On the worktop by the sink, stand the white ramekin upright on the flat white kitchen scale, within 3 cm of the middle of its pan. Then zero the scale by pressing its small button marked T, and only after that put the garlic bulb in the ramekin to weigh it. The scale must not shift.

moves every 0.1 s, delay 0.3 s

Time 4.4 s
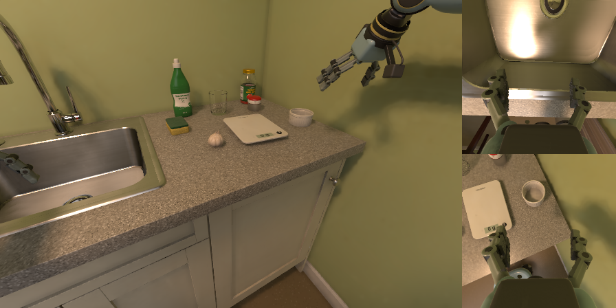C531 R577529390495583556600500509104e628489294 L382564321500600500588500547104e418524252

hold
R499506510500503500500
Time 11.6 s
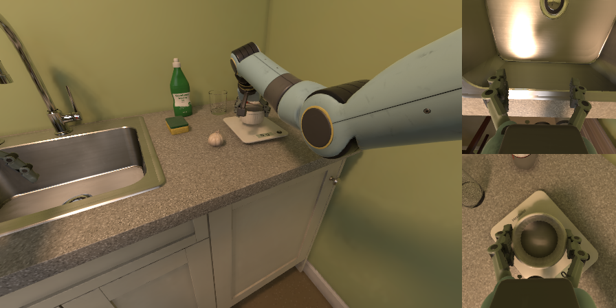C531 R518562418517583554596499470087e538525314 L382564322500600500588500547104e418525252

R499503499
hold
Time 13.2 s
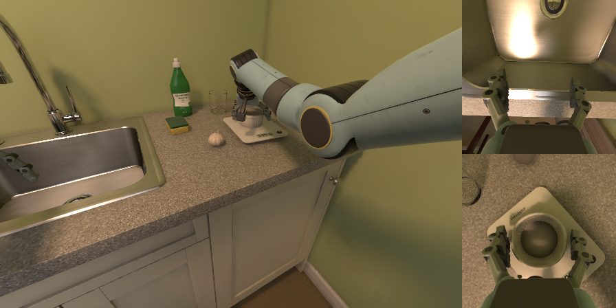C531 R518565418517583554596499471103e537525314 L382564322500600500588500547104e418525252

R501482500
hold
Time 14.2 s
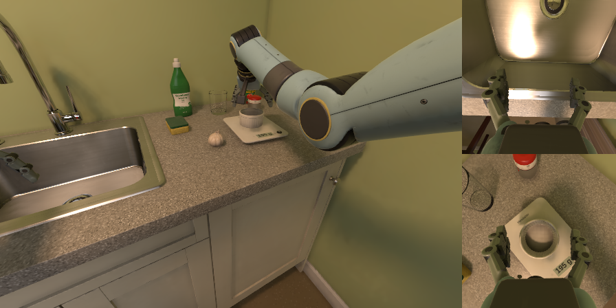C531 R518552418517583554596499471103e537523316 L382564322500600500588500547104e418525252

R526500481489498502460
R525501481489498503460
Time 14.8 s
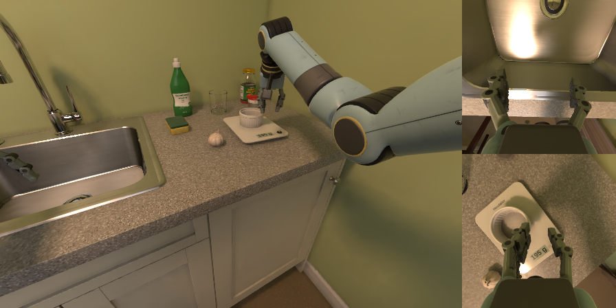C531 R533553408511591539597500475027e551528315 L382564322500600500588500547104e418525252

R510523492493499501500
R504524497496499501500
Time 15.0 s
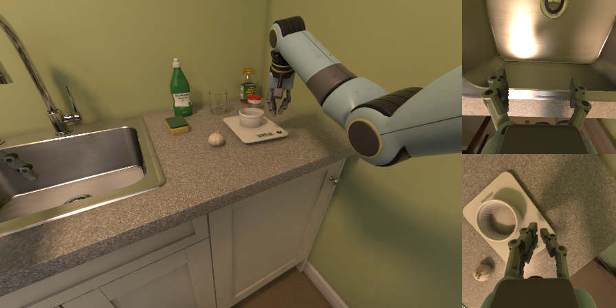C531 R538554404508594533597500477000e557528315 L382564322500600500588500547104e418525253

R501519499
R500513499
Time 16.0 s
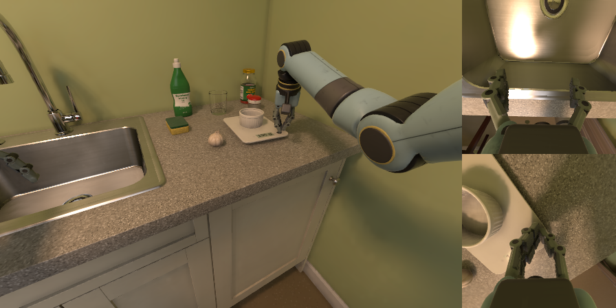C531 R542567401505597524598500479000e561530313 L382564322500600500588500547104e418525253

R500484500
hold
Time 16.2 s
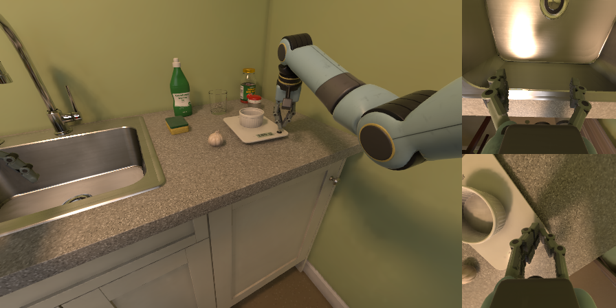C531 R542562401505597524598500479000e561529314 L382564322500600500588500547104e418525252

hold
hold
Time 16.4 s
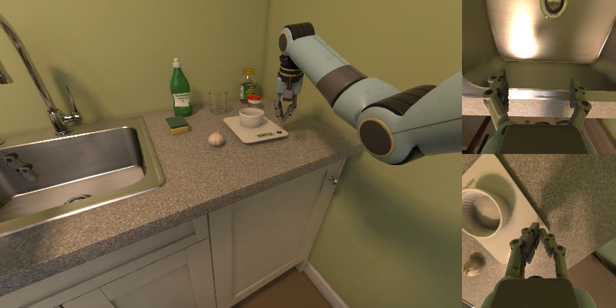C531 R542557401505597524598500479000e562528315 L382564322500600500588500547104e418525253

R497489498500500500540
R491481496500501500540
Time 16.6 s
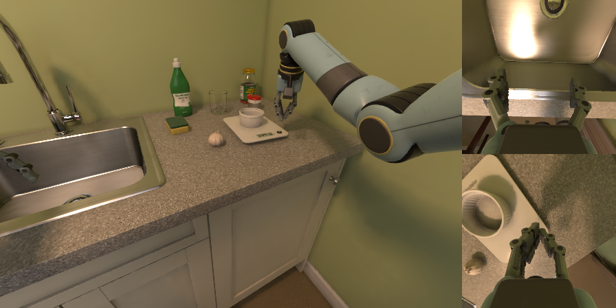C531 R542557401505597524598500479000e561527315 L382564322500600500588500547104e418525252

R476482492498505501540
R462490488496510502540
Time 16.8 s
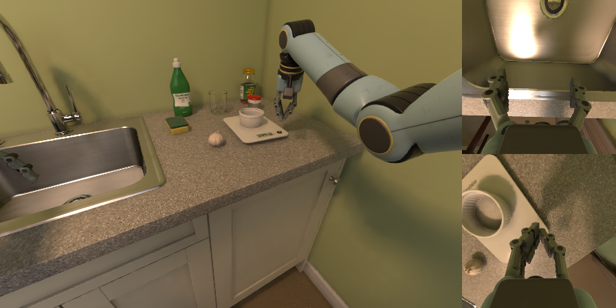C531 R542557401505597524598500479000e561527315 L382564322500600500588500547104e418525252

R454497486494513503540
R453501485494514503540
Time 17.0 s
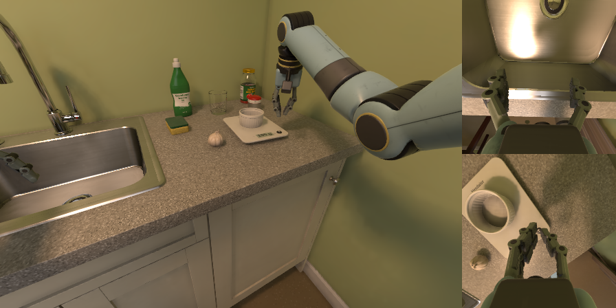C531 R539552400506597524597500478013e560526316 L382564322500600500588500547104e418525252

R453502484494515503534
R453502484493515504500
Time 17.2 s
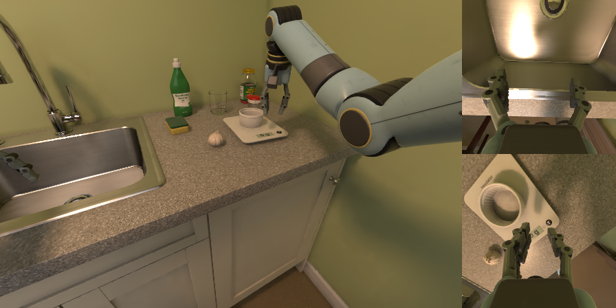C531 R530551398506598520595501470041e554525317 L382564322500600500588500547104e418525253

R452502484493515504500
R452502484494514504500
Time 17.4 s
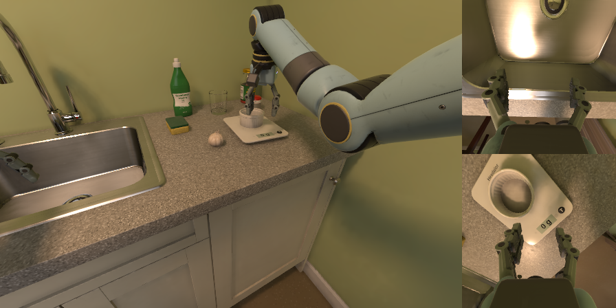C531 R520551394506599515592501460069e546524317 L382564322500600500588500547104e418525252

R454502485495513504500
R457503486495512503500
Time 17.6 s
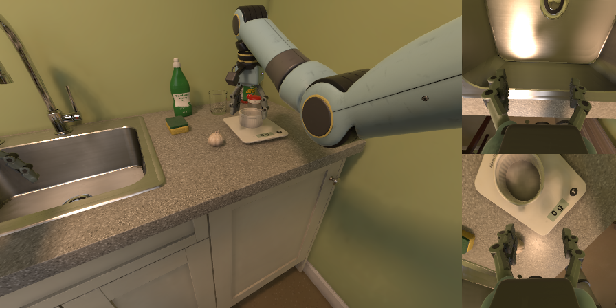C531 R510552391504599509586501450082e538522317 L382564322500600500588500547104e418525253

R466507489496508502500
R477508492498504502500
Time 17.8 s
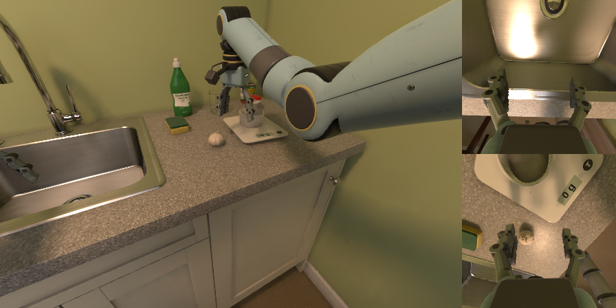C531 R500552388503600505581501441082e532519316 L382564322500600500588500547104e418525252

R489506496
hold
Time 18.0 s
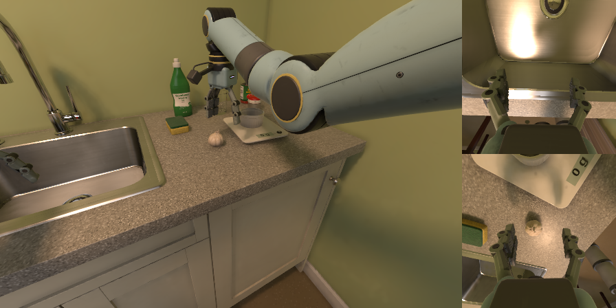C531 R491553385501600500576499434082e526516316 L382564322500600500588500547104e418525253

hold
hold
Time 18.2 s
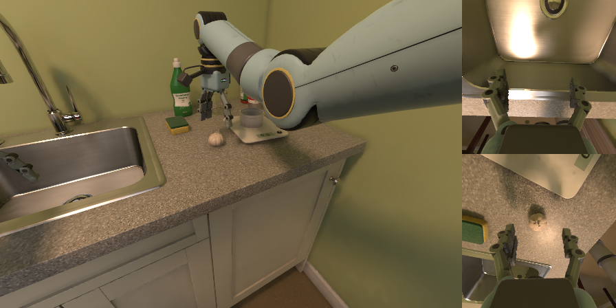C531 R487555383501600499574499433082e523515315 L382564322500600500588500547104e418525252

R500511499
R499521499
R499525498
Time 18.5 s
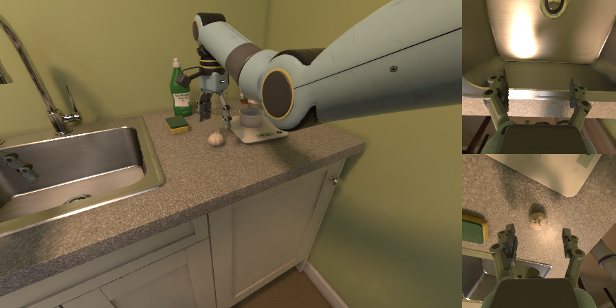C531 R487555384500600499574500433082e523515315 L382564322500600500588500547104e418525252

R499521499
R499519499
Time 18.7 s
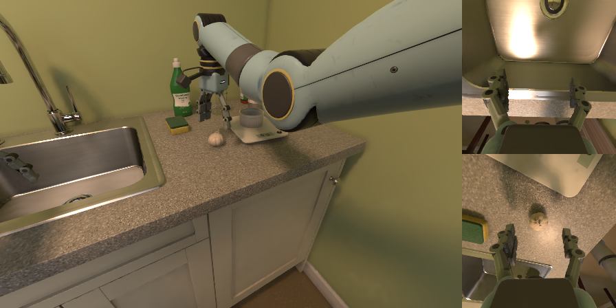C531 R487557384500600500574500433082e523515315 L382564322500600500588500547104e418525253

R499515499
R499509499
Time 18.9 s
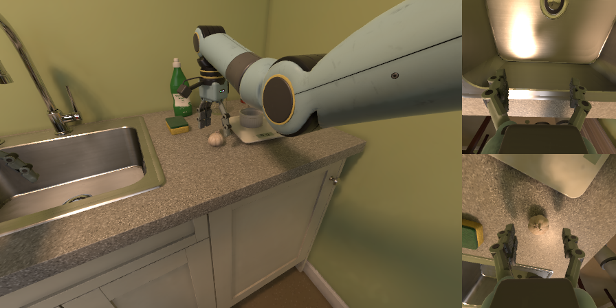C531 R486562383500600499574499433082e523517314 L382564322500600500588500547104e418525252

hold
hold
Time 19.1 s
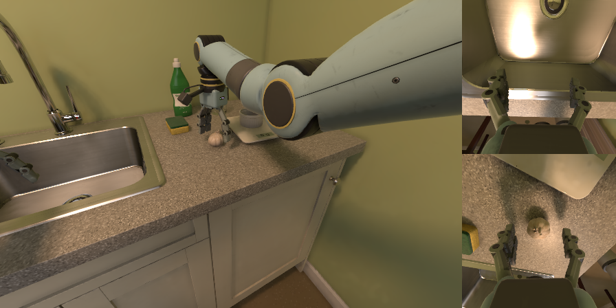C531 R486567383500600499574499433082e523518313 L382564322500600500588500547104e418525253

hold
R501499499500500500460
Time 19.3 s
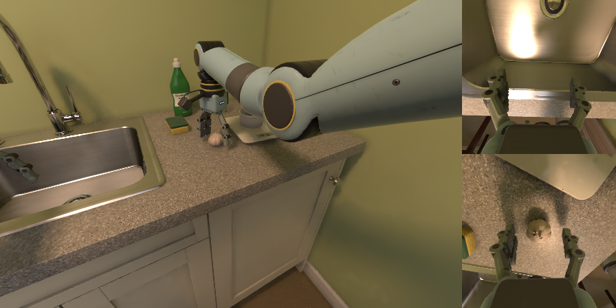C531 R486569383500600499574499433082e523518313 L382564322500600500588500547104e418525252

R501499499500500500460
R500499500500500500460
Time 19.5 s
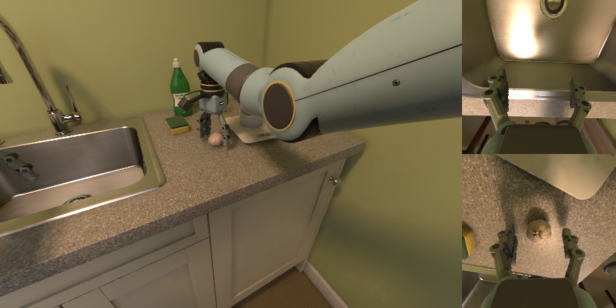C531 R486569383500600500574500433082e523518313 L382564322500600500588500547104e418525253

R500499500500500500466
hold
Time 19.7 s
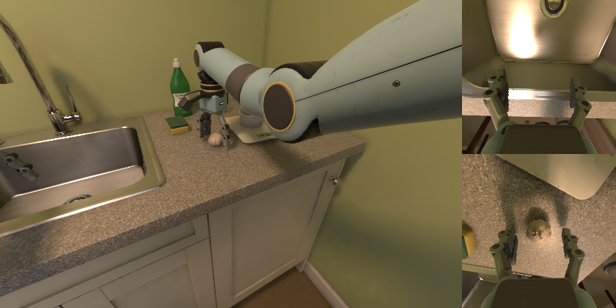C531 R486569383500600499574500433077e523518313 L382564322500600500588500547104e418525252

hold
hold
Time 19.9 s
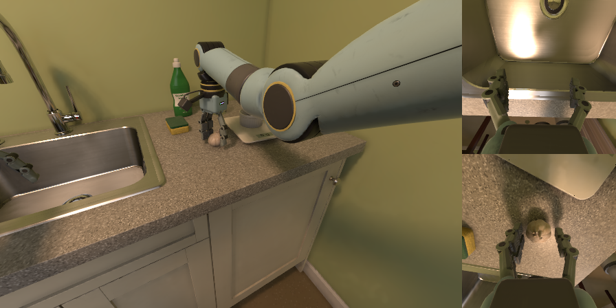C531 R486569383500600499574500433052e523518313 L382564322500600500588500547104e418525253

hold
hold
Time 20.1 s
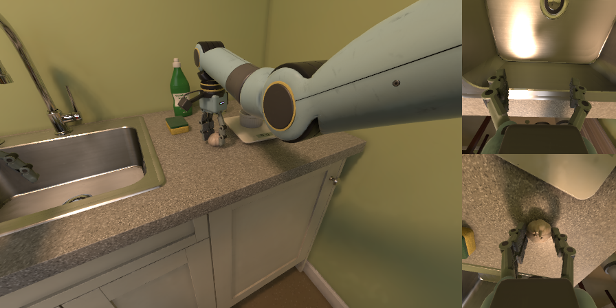C531 R486569383500600499574500433047e523518313 L382564322500600500588500547104e418525252

hold
R500486500
R502472501501501500500
R507460509504504502500
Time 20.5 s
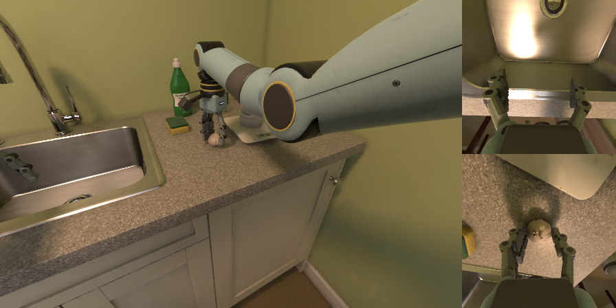C531 R486569383500600499574500433047e523518313 L382564322500600500588500547104e418525252

R516459518506507504500
R525467530508510507500
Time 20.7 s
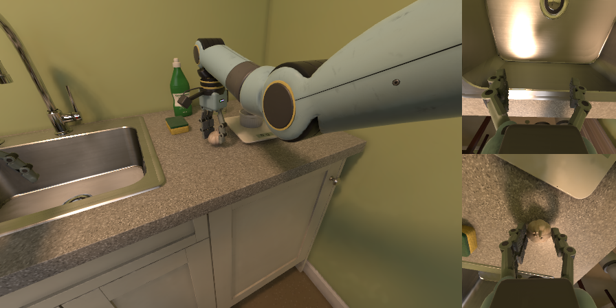C531 R486565383500600500574500433047e523518313 L382564322500600500588500547104e418525252

R532480538509511508500
R536488542509512507500
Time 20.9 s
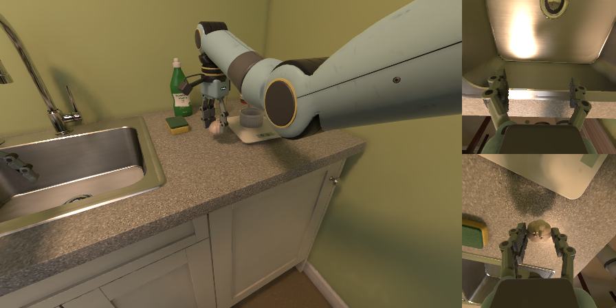C531 R488557386498600503572504430047e524517314 L382564322500600500588500547104e418525253

R536491543510512507500
R536493543510512507500
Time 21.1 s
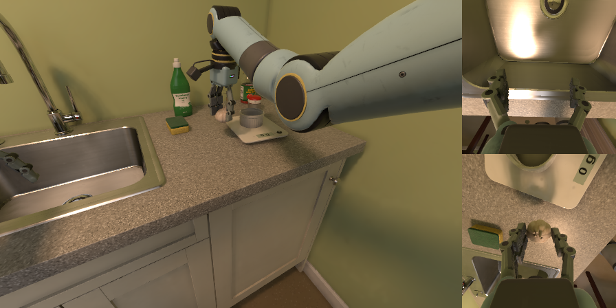C531 R493551393493599510566511425046e528516317 L382564322500600500588500547104e418525253

R535495541510511507500
R529498533507508505500
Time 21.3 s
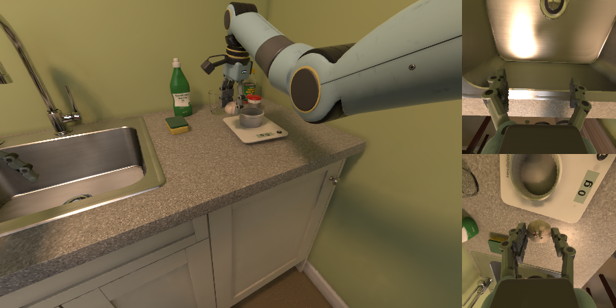C531 R501549402490598516558519421046e534514320 L382564322500600500588500547104e418525252

R520503523504504503500
R510502512
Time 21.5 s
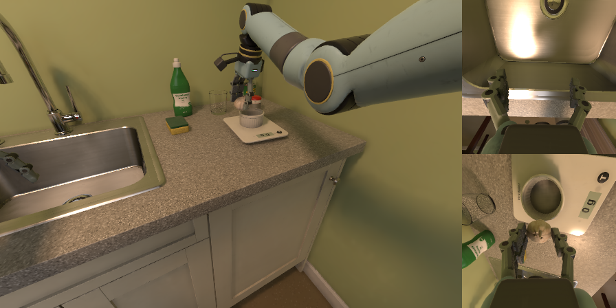C531 R508548411486596524550528418046e539512323 L382564322500600500588500547104e418525252

R503501504
hold
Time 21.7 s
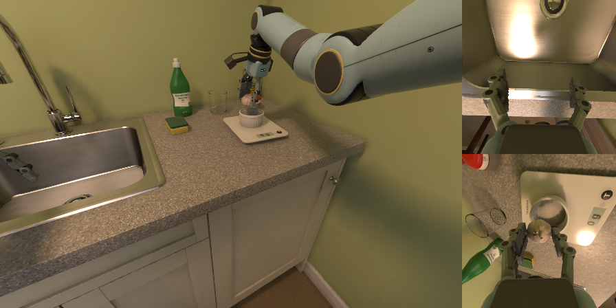C531 R514548417484595528544532417046e543509325 L382564322500600500588500547104e418525252

hold
hold
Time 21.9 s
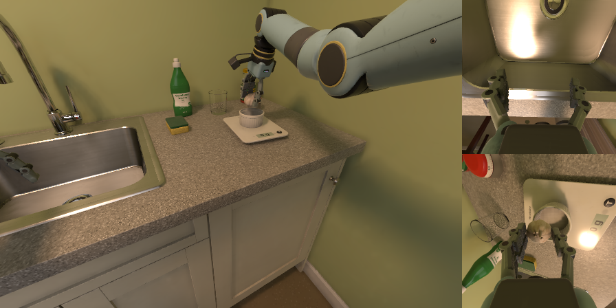C531 R516548419484594529544534417047e544507326 L382564322500600500588500547104e418525252

hold
R500510499
R501520498
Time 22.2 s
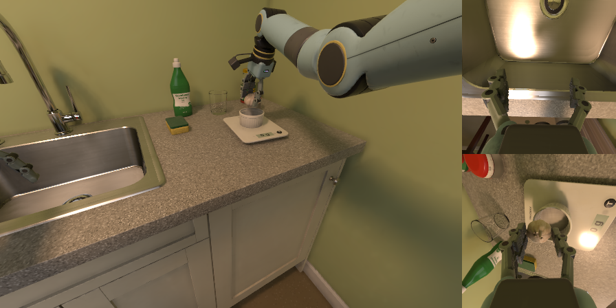C531 R516548419484594530544534417047e544507326 L382564322500600500588500547104e418525252

R501522499
R501515499
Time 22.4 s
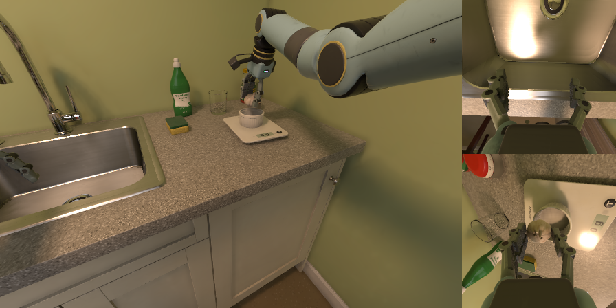C531 R516549419484594530544534417047e544507326 L382564322500600500588500547104e418525252

R500511499
R500509499
